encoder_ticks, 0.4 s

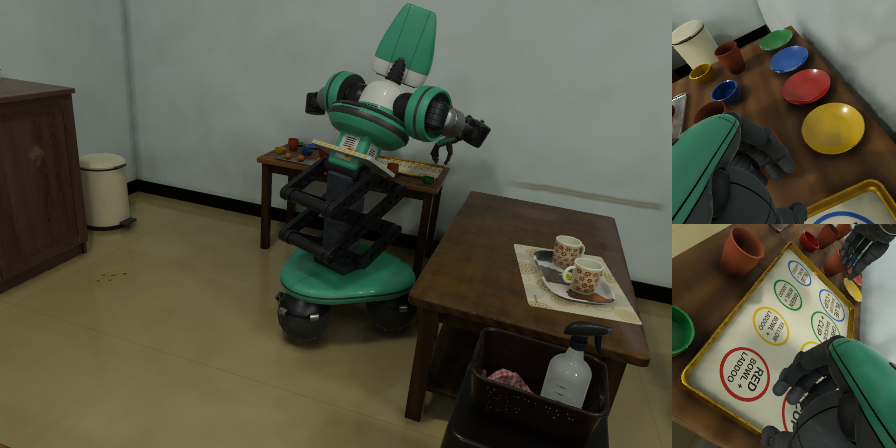R joints 101 11 -72 50 103 -78 -83, 664 21 578, 6 3 -100, -40 92 1, 28, tips 15 25 124, 21 69 126, 4 69 125, -12 68 121, -28 71 109. L joints 78 66 -61 106 40 -110 151, 564 433 577, 25 12 -96, 40 -91 -1, 28, tips 15 -25 124, 21 -68 125, 4 -68 126, -13 -69 122, -27 -71 109. Torso joints 14. Base. Camera -1426 -1200 1183, 69 61 -38, 68 -73 8
3194,2171,1226,2616,3222,1164,1104,28,15,25,124,21,69,126,4,69,125,-12,68,121,-28,71,109,2933,2800,1359,3251,2503,793,3765,28,15,-25,124,21,-68,125,4,-68,126,-13,-69,122,-27,-71,109,14,0,0,2048

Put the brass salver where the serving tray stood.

3145,2127,1229,2521,3199,1196,1026,28,15,25,124,21,68,125,4,69,125,-12,69,122,-28,71,109,2878,2762,1336,3191,2455,862,3791,28,15,-25,124,21,-69,126,4,-68,126,-13,-68,122,-27,-71,109,14,0,0,2048
